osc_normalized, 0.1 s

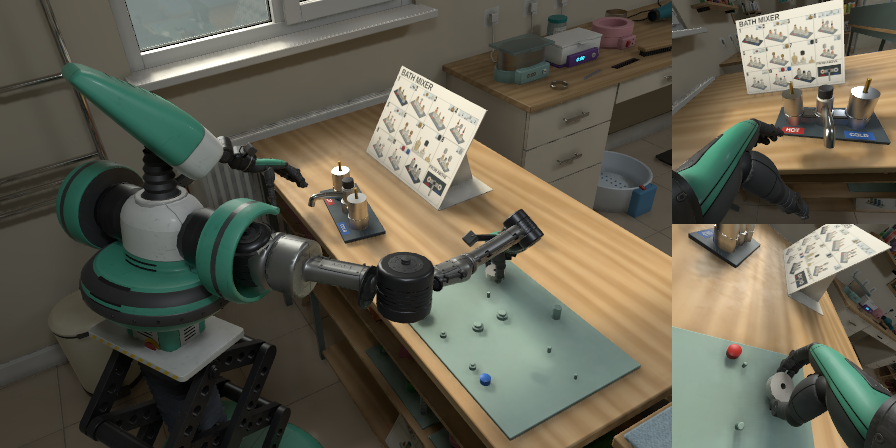R 494 -556 29, -1 0 -100, 84 55 -1, 35, tips 15 21 124, 24 71 125, 6 71 125, -10 41 57, -21 41 52. L 529 54 73, -6 -46 -89, -97 23 -5, 96, tips 15 12 123, 21 -106 124, 4 -106 125, -13 -107 122, -28 -104 102. Base. Camera -527 -834 927, 67 47 -58, 51 -85 -10

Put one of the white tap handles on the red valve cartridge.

[0.005, 0.013, 0.044, 0.000, 0.000, 0.000, 0.58, 0.000, 0.000, 0.000, 0.000, 0.000, 0.000, 0.000, 0.000, 0.000, 0.000, 0.000, 0.000, 0.000, 0.000, 0.000, 0.000, 0.000, 0.000, 0.000, 0.000, 0.000, -1.00, 0.000, 0.000, 0.000, 0.000, 0.000, 0.000, 0.000, 0.000, 0.000, 0.000, 0.000, 0.000, 0.000, 0.000, 0.000, 0.000, 0.000, 0.000]
